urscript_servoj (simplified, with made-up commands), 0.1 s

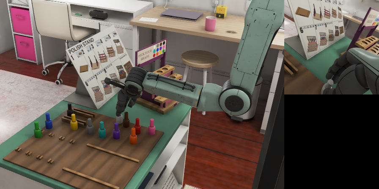R joints 24 -1 96 -34 -73 88, 485 -295 72, 30 -7 -95, -21 -98 0, 22, tips 19 36 149, 30 76 150, 9 77 150, -13 48 80. Torso joints 706. Base. Camera 480 900 803, -6 -87 -48, -100 6 2
servoj([0.4241, -0.0092, 1.6791, -0.5985, -1.2747, 1.5317])
rq_move(207)
set_thumb([0.019, 0.036, 0.149])
set_index([0.030, 0.076, 0.150])
set_middle([0.009, 0.077, 0.150])
set_ring([-0.013, 0.048, 0.080])
set_torso([0.706])
set_base([0.000, 0.000, 0.0000])

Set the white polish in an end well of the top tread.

servoj([0.4242, -0.0091, 1.6740, -0.5994, -1.2704, 1.5356])
set_ring([-0.013, 0.048, 0.079])
set_base([0.000, 0.000, -0.0005])
